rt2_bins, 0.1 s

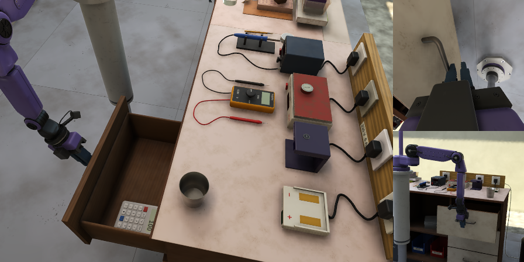R 434 -118 630, 18 40 -90, -38 -81 -44, 14. Camera 973 82 1452, -57 18 -80, 24 97 4

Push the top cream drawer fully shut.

0 134 142 128 128 128 128 216
